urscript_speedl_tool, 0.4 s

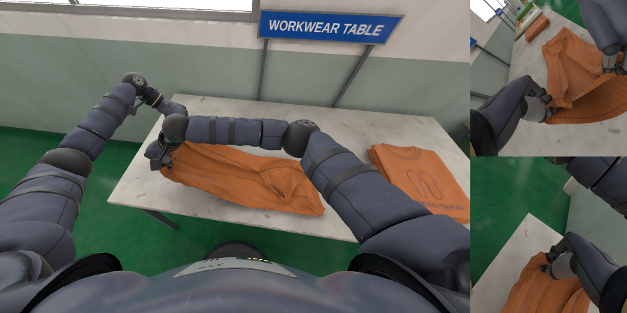R -249 482 294, 1 100 -1, -98 2 22, 3, tips 15 33 125, 22 50 125, 4 51 127, -13 48 121, -28 49 110. L -224 482 470, 2 100 0, -100 2 8, 1, tips 14 -36 125, 20 -52 126, 3 -52 126, -12 -47 122, -28 -49 110. Base. Head 0 55. Camera 663, 0 82 57, 100 0 0

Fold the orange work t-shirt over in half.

speedl(in_tool([0.004, -0.009, -0.125, -0.02, 0.00, 0.00]), a=5) # right
rq_move(255) # right
set_thumb([0.000, 0.000, 0.000]) # right
set_index([0.000, 0.000, 0.000]) # right
set_middle([0.000, 0.000, 0.000]) # right
set_ring([0.000, 0.000, 0.000]) # right
set_little([0.000, 0.000, 0.000]) # right
speedl(in_tool([0.003, -0.011, -0.125, -0.02, 0.00, -0.02]), a=5) # left
rq_move(255) # left
set_thumb([0.000, 0.000, 0.000]) # left
set_index([0.000, 0.000, 0.000]) # left
set_middle([0.000, 0.000, 0.000]) # left
set_ring([0.000, 0.000, 0.000]) # left
set_little([0.000, 0.000, 0.000]) # left
set_base([0.000, 0.000, 0.000])
set_head([0.00, 0.00])
